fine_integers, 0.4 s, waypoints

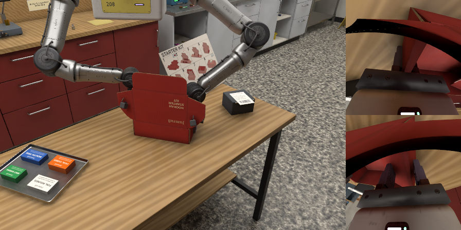R 260 80 73, 4 25 -97, -17 -95 -26, 45. L 298 303 30, 0 0 -100, -17 -98 0, 9. Base. Camera 1319 316 740, -84 -8 -53, -10 100 0
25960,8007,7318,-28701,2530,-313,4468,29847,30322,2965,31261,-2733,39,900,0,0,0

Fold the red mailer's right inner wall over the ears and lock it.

25928,7987,5310,-31646,2779,89,3548,29797,30203,2849,31298,-2616,39,33,17,-7,3
